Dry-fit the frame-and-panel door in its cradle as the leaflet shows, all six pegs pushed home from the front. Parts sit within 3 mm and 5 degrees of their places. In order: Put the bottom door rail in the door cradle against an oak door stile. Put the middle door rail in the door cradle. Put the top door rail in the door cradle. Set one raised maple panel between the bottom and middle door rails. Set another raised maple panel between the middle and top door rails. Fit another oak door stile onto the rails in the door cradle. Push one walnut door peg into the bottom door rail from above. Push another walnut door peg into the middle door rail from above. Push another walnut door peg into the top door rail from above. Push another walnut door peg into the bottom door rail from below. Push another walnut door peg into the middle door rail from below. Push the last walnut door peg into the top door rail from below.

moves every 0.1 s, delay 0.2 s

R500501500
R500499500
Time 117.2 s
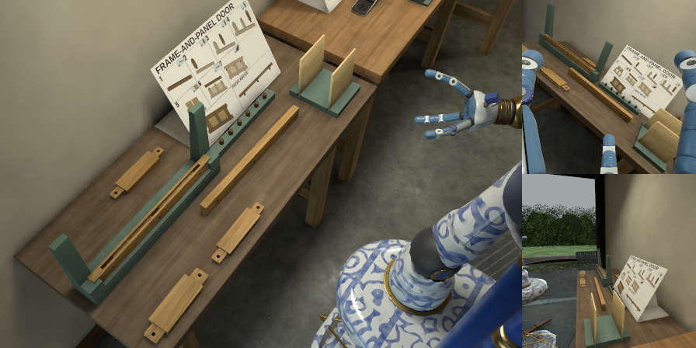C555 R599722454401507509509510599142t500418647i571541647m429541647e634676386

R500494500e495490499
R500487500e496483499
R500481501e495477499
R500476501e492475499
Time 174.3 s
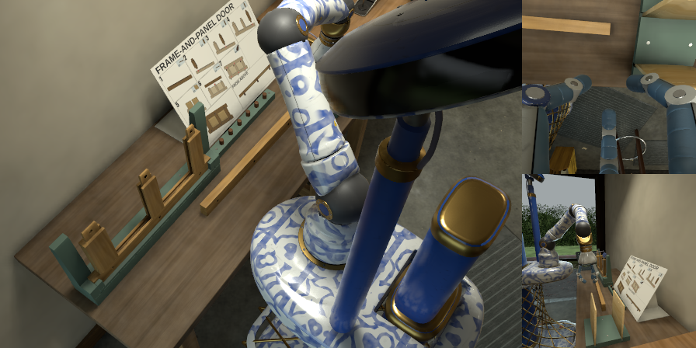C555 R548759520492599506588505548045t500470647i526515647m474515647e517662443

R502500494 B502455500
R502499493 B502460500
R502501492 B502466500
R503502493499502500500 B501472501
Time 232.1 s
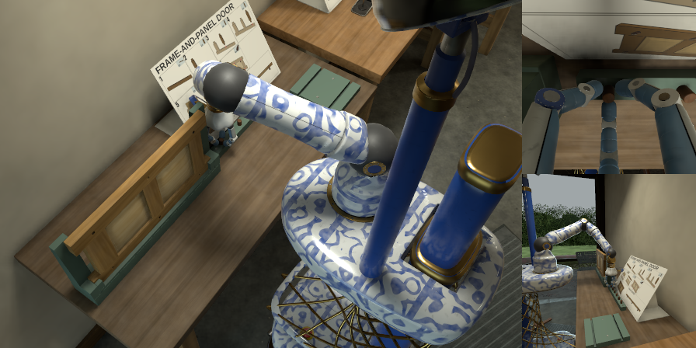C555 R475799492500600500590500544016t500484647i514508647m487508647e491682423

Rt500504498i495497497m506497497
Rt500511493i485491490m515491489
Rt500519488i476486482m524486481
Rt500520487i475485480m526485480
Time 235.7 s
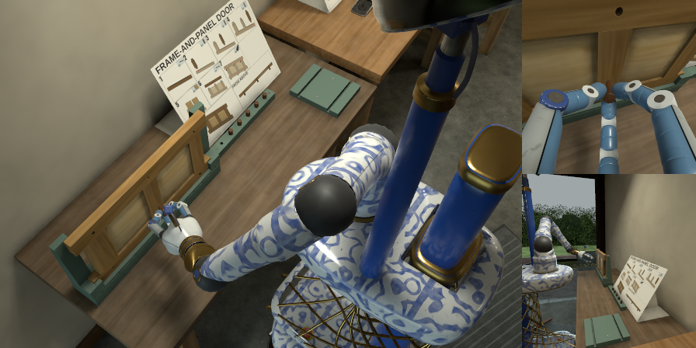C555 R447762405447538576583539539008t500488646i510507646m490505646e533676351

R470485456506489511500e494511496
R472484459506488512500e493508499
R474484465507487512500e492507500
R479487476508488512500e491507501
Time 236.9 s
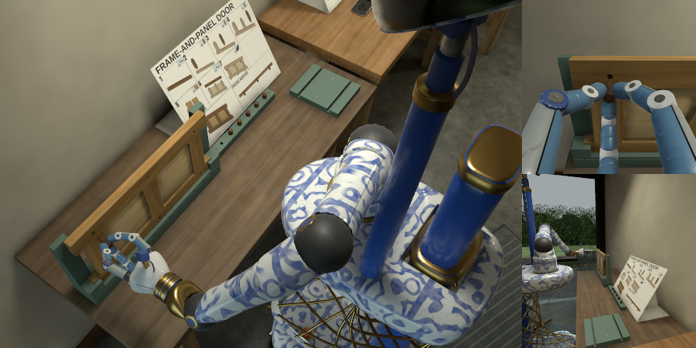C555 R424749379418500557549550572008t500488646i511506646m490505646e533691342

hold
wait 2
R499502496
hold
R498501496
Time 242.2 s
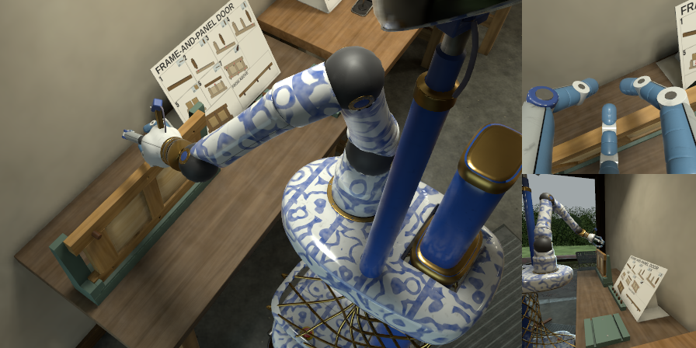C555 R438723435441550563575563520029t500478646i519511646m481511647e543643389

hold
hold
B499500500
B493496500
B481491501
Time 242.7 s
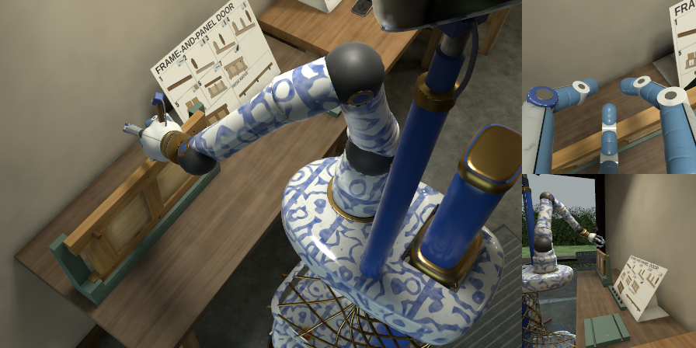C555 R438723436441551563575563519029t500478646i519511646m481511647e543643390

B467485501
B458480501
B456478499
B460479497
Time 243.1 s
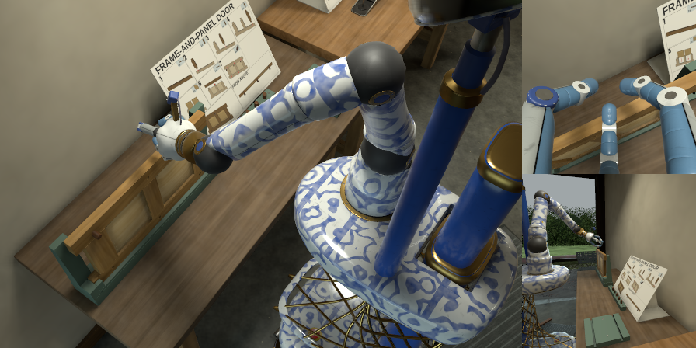C555 R452722434441551563575564519029t500478646i519511646m481511647e554644384

B465481497
B474485498
B486492498
hold
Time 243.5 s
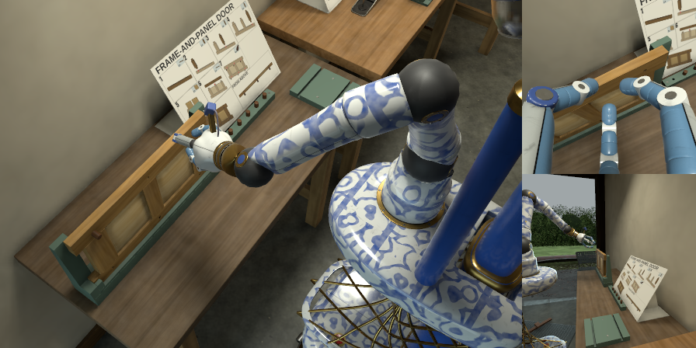C555 R469723429442551563575563519029t500478646i519511646m481511647e569645379

hold
hold
hold
hold
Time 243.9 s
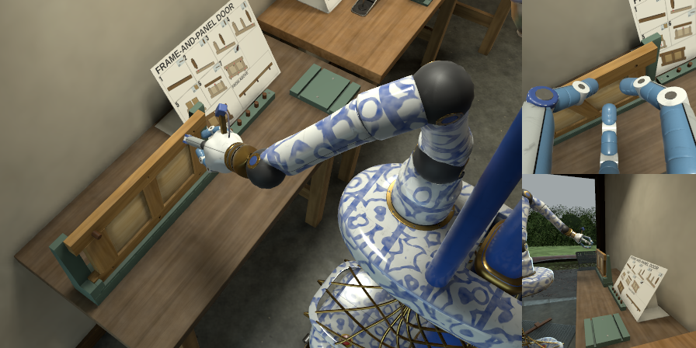C555 R470724430442551563575563519029t500478646i519511646m481511647e571645379

hold
hold
R505506505498503500500
R509511515495507499500
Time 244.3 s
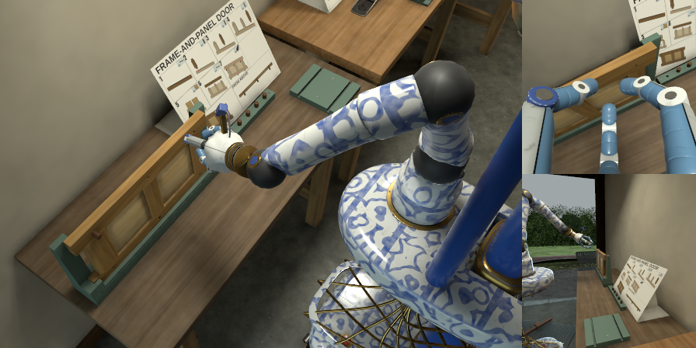C555 R471724430442551563575563519029t500478646i519511646m481511647e571645379

R511513525493511499500
R512514531492514499500
R514516534490515498500
R515516535489515497500
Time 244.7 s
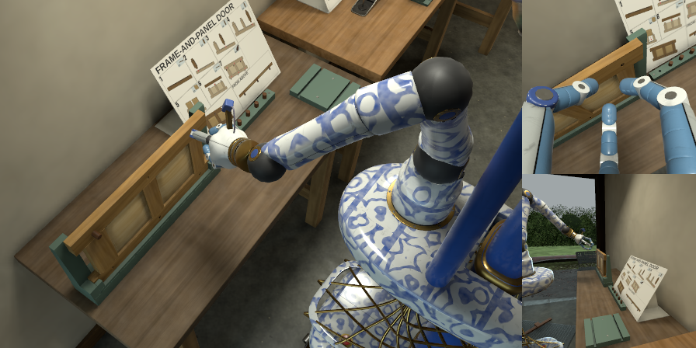C555 R475728438450556566577563505029t500478646i519511646m481511647e569645382

R515518533489515497500
R515521531488515496500
R514526529487515495500
R512531529486514495500
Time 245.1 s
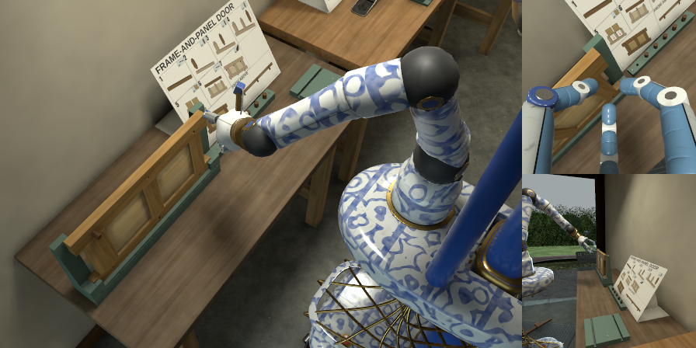C555 R482735453466568565577559478029t500478646i519511646m481511647e564645389

R509538529486511495500
R507543530486509495500
R504546530486507495500e472514566
R500547530487504496500e476517579
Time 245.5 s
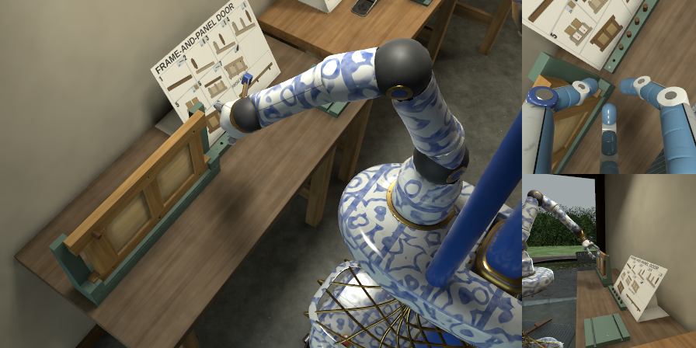C555 R487749466483581555575547453028t500478646i519511646m481511647e553649398

R497546531488501496500e481521585
R495545532488499496500e487527588
R494544534488497496500e494534592
R493542535488495496500e502542596
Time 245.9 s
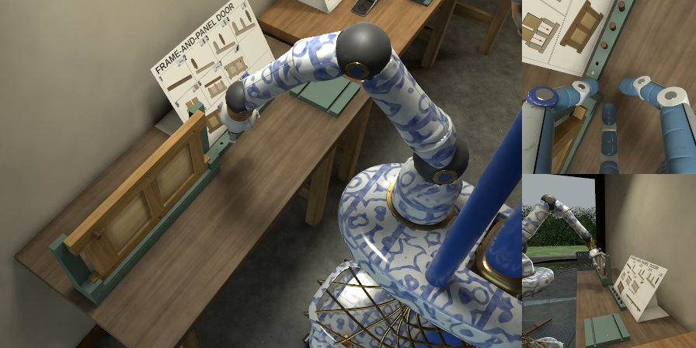C555 R487768480492591541575533442029t500478646i519511646m481511647e543657422

R492538535486494496500e511550598
R493534533484494496500e518559594
R495526525484496496500e520561580
R497517516485498497500e518557562
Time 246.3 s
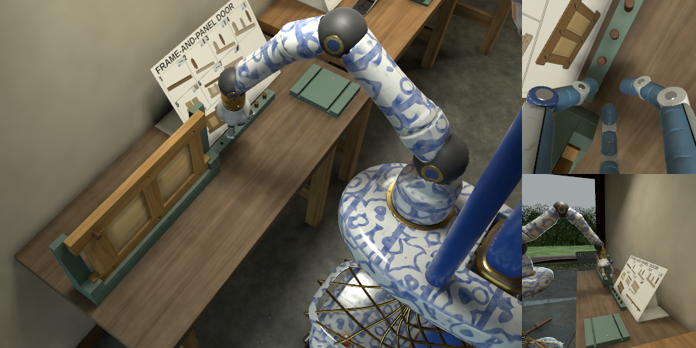C555 R483785495496597523580516443029t500478646i519511646m481511647e543673453

R499510507487499498500e514548544
R500507502491499499500e510540531
R500503499495499500500
R499501497
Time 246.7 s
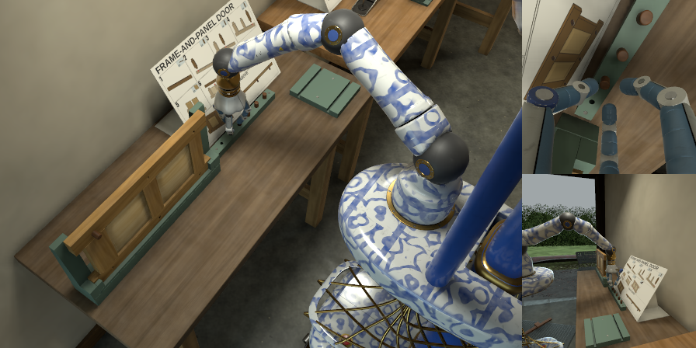C555 R482791501501600502582501443029t500478646i519511646m481511647e547687467

hold
hold
hold
hold
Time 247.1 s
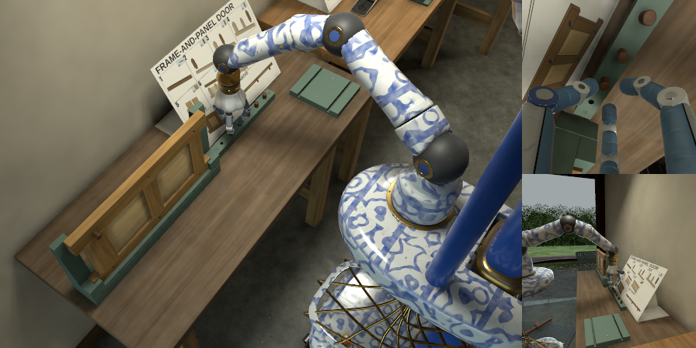C555 R482792501500600499583499444029t500478646i519511646m481511647e547688468

R501500498
R501500499
R501500499
hold
hold
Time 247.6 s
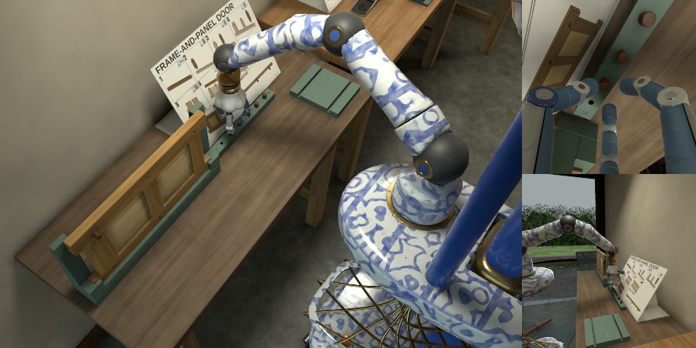C555 R482792502500600499583499444029t500478646i519511646m481511647e547688468

R497507495e502526514
R494514494t500502500i498499500m503498499e502533516
R496518495t500505500i496498500m505497499
R499517496m505497500
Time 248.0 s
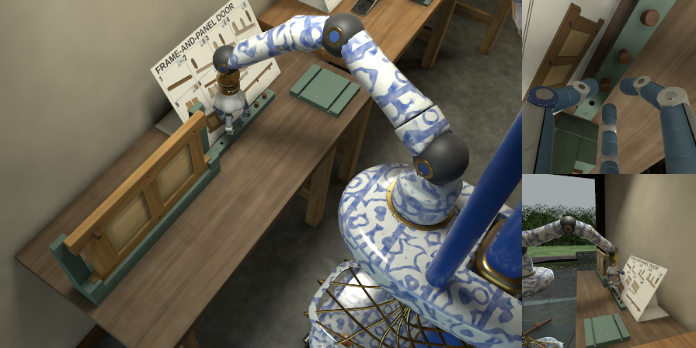C555 R481794501501600499583499444028t500478646i519511646m481511647e547691469

R500511497t500505500i496498500m504497500
Rt500505500i496497500m504497500
Ri496497500m504497500
Rt500505500i496497500m504498500
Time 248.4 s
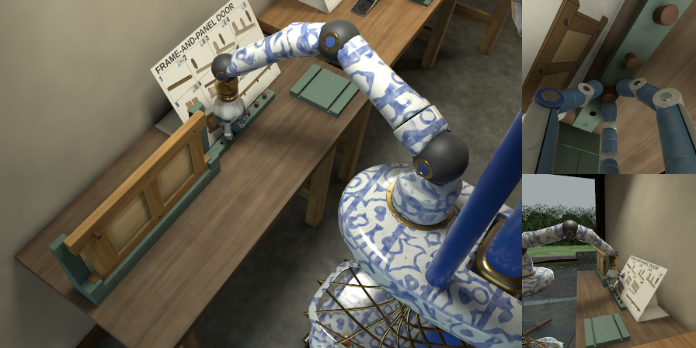C555 R481799501501600499583499444016t500485646i514508647m487508647e546694470

Rt500503500i495497500m502499500
Rt500504498i494497497m506497497
Rt500511493i485491490m516491489
Rt500515491i481489486m520488486
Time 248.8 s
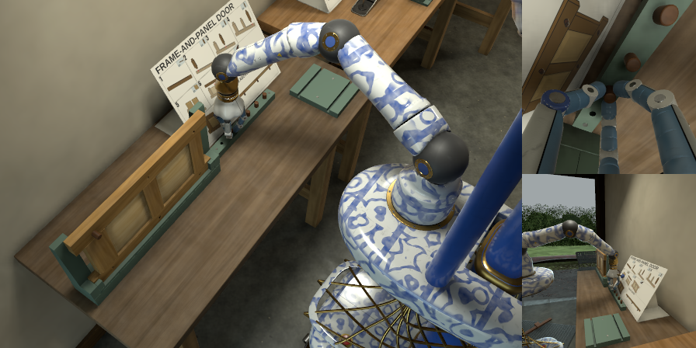C555 R481799501500600499583499444011t500487647i512507648m488507647e546694470

R500499497i482490488m519489488
R500490497t500513493
R500481497
R502479495504498501500
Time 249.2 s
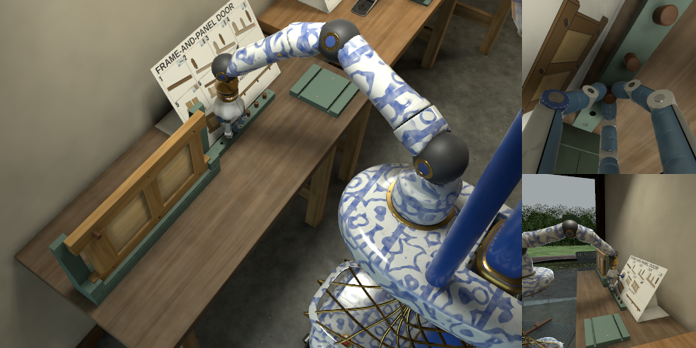C555 R481798501500600499583499444008t500488646i511506646m490506646e546693470

R503482492508496501500
R505481484512494502500
R509480475515493502500t500514492i481491488m519489487
R513478466517492503500
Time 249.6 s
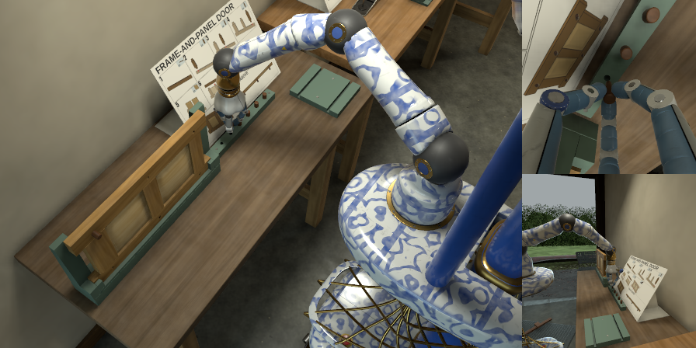C555 R482789498498600509585507448008t500488646i511506646m490506646e549682465

R513477458517491503500
R510478453517491503500t500516491i479489485m521487485
R507479450517491503500t500518490i476488483m523486483
R502481449516490503500t500519489i475487482m524485481
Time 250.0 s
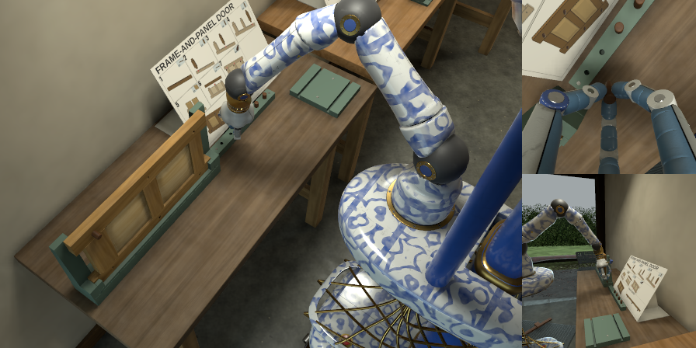C555 R487779484489594533590523463008t500488646i511506646m490506646e549662446

R497482450516490504500
R492483452516491505500
R488484454516491505500
R483485455515490506500
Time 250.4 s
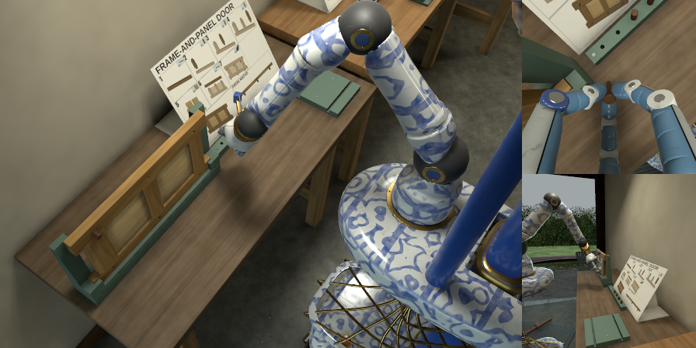C555 R487770467478584550592535481008t500489646i511506646m490506646e549655430

R478486457515490507500
R475487458515490507500
R473487460515490508500
R472488462515490509500
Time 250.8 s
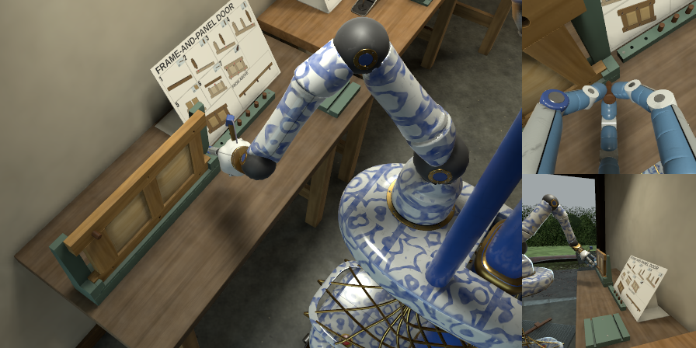C555 R478762447460566563588546506008t500489646i511506646m490506646e544655414

R472488463515490509500
R472489464515489509500
R473490465514489510500
R474491468514490510500
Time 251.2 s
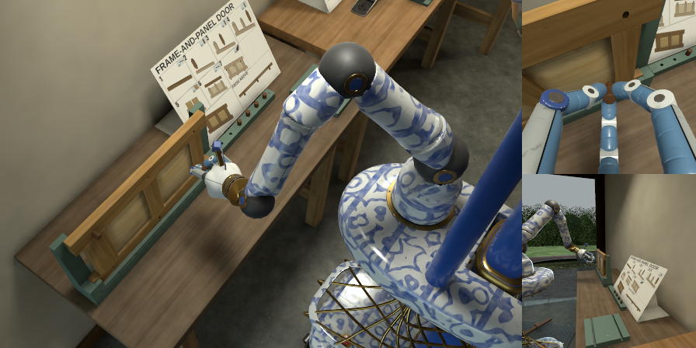C555 R467756432444547568580553530008t500489646i511506646m490506646e538661404

R475491471515490510500
R476493474515489511500
R478495478514489511500
R481497485514490510500
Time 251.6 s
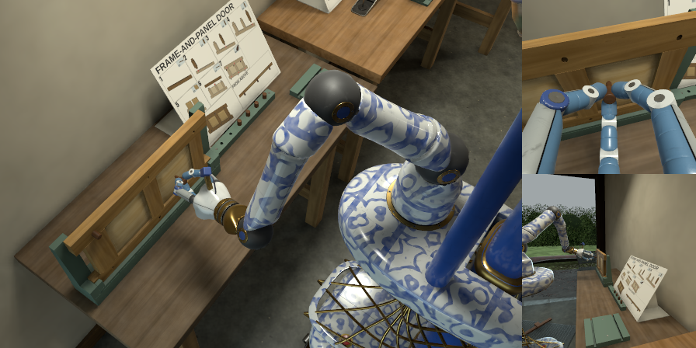C555 R457751420429524566566555551008t500489646i511506646m490506646e532668395

R484498492513491509500
R487499497510493507500i475488482m523484482
R491501499507495505500
R495501499504497503500t500516491i477490485m520486485
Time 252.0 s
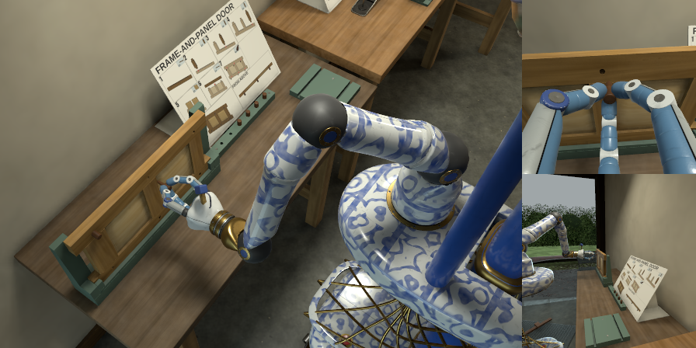C555 R450749416419504559552552568008t500489646i511506646m490506646e528676391

Rt500513493i482493489m516488489
hold
hold
hold
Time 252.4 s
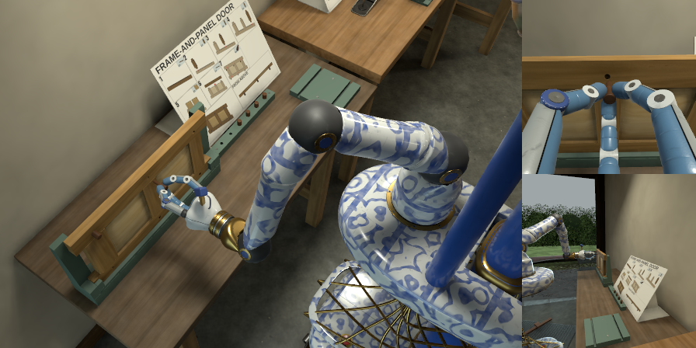C555 R450749416418500557549551571008t500488646i511506646m490506646e527677391

hold
R496502499
hold
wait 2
R495499499501501500500
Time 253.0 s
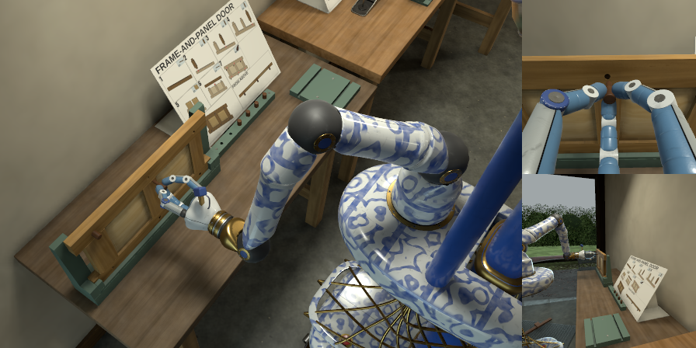C555 R449749416418500557549551571008t500488646i511506646m490506646e526678391

R491498500
R490499501501501500500
R492500502
R492501502
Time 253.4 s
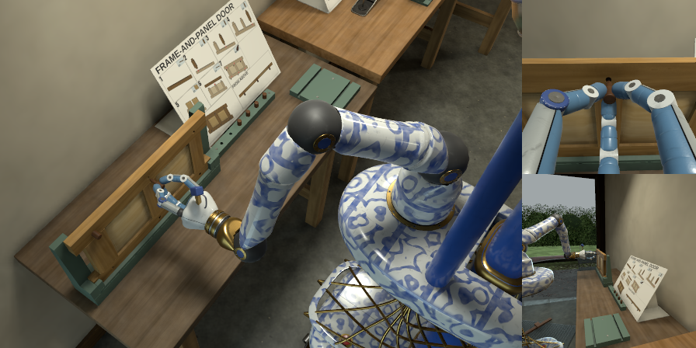C555 R447748417419500558550550570008t500488646i511506646m490506646e526678391

R491501503
R490501504
R490501505
R490501504
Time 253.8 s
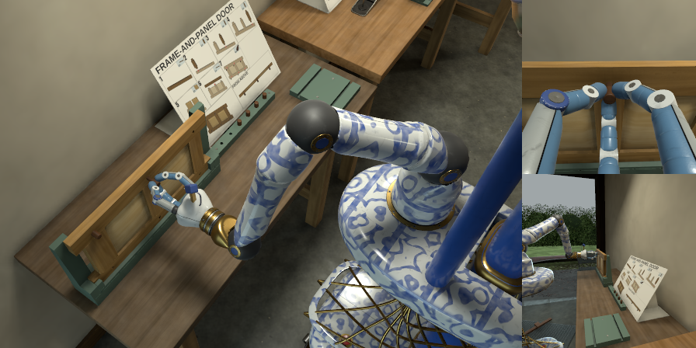C555 R444748419419500559551550570008t500488646i511506646m490506646e526679392

R492500502i481492488m517487488
R495500500t500516491i479490486m519486486
Rt500518490i477489484m522485484
Rt500519489i475488482m524484482
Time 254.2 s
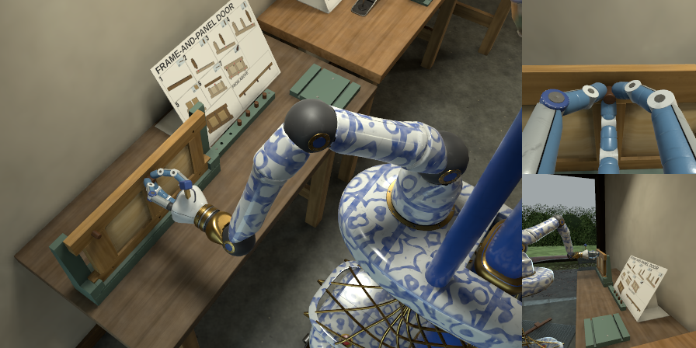C555 R441748420419500559551550570008t500489646i511506646m490506646e525679393

hold
Rt500514492i481490487m518487487
Rt500505498i493497497m507495497
Rt500499500i501500500m499500500
Rt500499500i501501500m499501500
Rt500498499i501501499m499501499
Rt500498499i502501499m499501499
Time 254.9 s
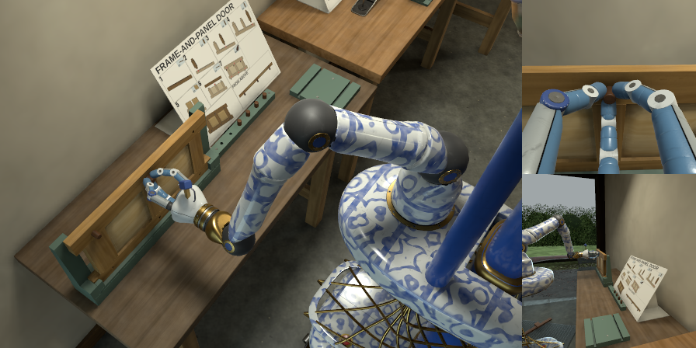C555 R441748420419500558551550570011t500487646i512507646m488507647e525679393

Rt500494500i505503500m496503500
Rt500493501i506503501m493504500
Rt500494501m493504500
Rm494503501
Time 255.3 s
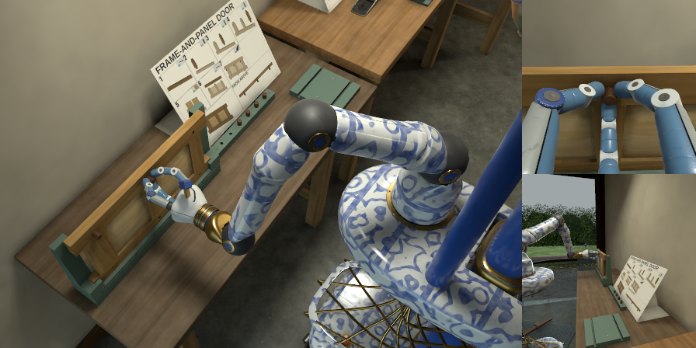C555 R441748420419500558551550570018t500483646i515509646m485508646e525679393

Rm499501500
Rt500498500
Rm501499500
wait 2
R507501492m501499500
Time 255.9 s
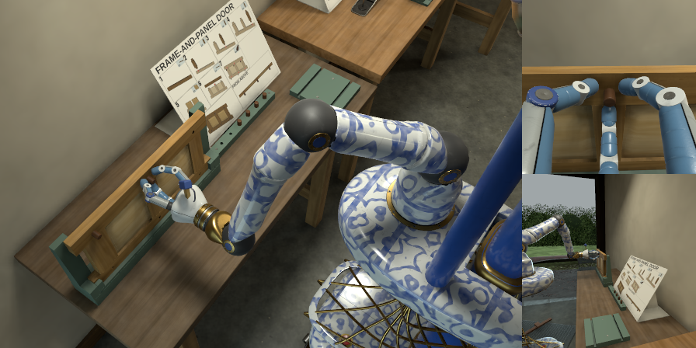C555 R441748420419500558551550570029t500478646i518510646m480512646e525679393

R516501486500501500500t500501500
R516502487495504501500
R511503495490508502500
R510505501487510503500
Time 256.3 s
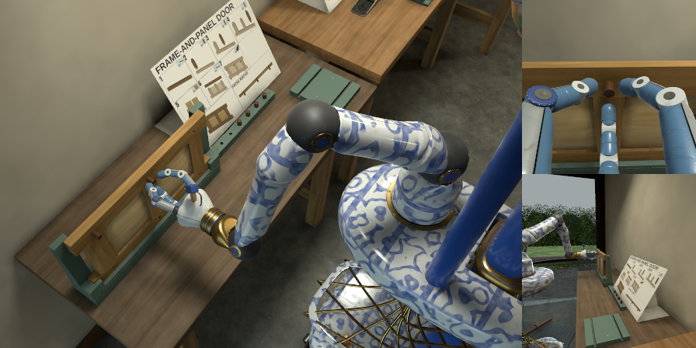C555 R447748417420501560552552568028t500478646i518510646m481511646e526678391

R513506505486511504500
R516508508485512503500
R518510511485512503500
R519511515485512503500
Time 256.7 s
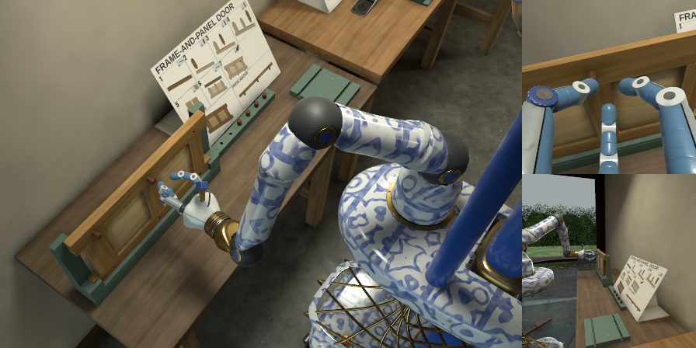C555 R454751420430512570558566547027t500478646i518510646m481511646e527676393

R520511518485512502500
R520512521485512502500
R520512523485512502500
R519512525485512502500
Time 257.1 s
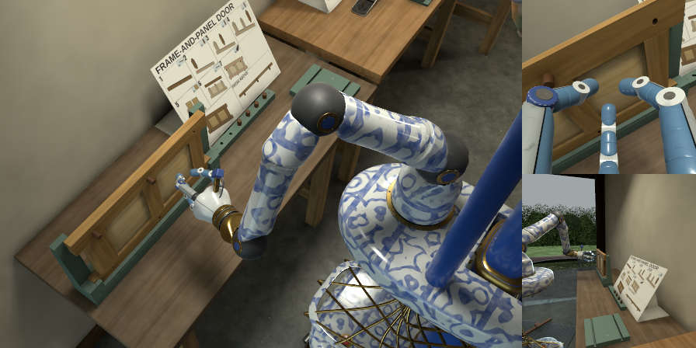C555 R463756428442526577561576521027t500478646i518510646m481511646e528672399

R519512528485513502500
R518512530486513501500
R516512531486512501500
R515512532485512501500
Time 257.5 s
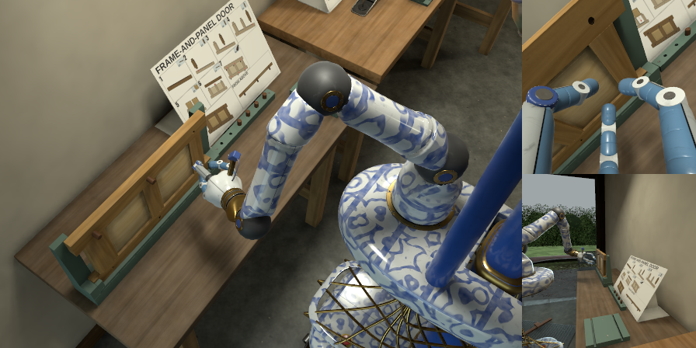C555 R472761440455541579560579493027t500478646i518510646m481511646e531668408

R514512534485513501500
R513512535486513501500
R511511536486513501500
R510511537485513501500
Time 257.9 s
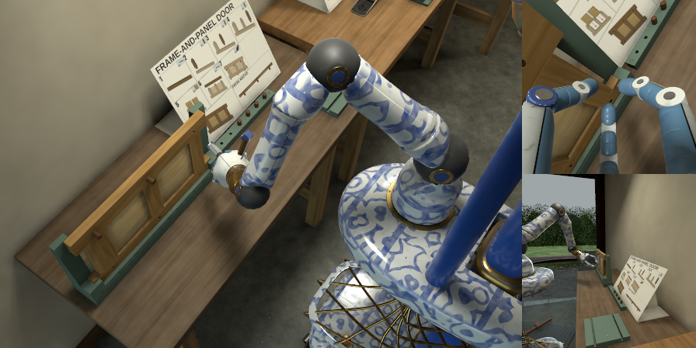C555 R479766455468557576555576466027t500478646i518510646m481511646e536663418

R508511537485512501500
R507511537486512500500
R505511538486513500500
R504512538485513501500
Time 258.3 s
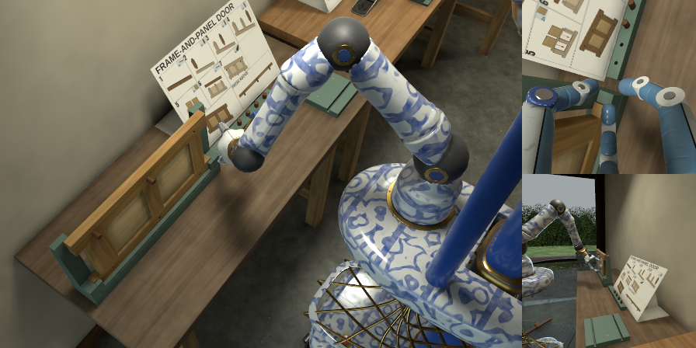C555 R484771471481572567546567441027t500478646i518510646m481511646e541661429

R504513537485512501500
R503514536485512501500
R503515534485512500500
R502515532485511500500
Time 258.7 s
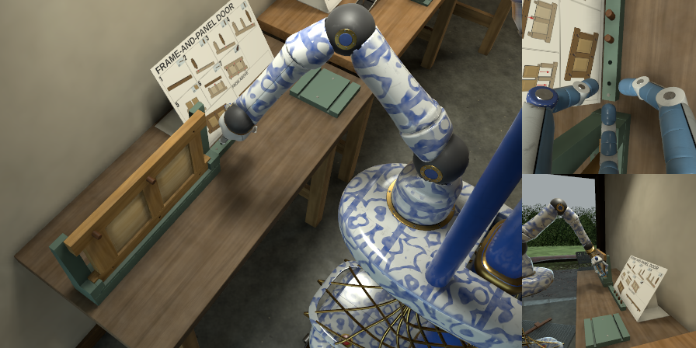C555 R486775485490583555534554423027t500478646i518510646m481511646e544662438

R501515530484511501500
R501516528484511501500
R501516525485511501500
R501516520485511501500
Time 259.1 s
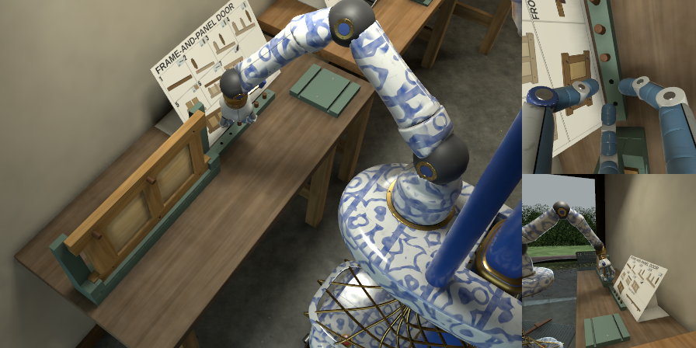C555 R486782500498594533517533407027t500478646i518510646m481511646e548672457

R501516515484511501500
R501515511485510501500
R500513506487509501500
R500510502490507501500
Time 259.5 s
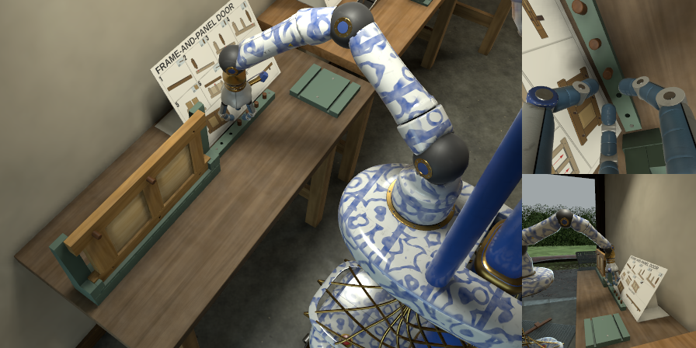C555 R487788508501599511501511401027t500478646i518510646m481511646e551684469

R500507500493505501500
R500503498497503500500
hold
hold
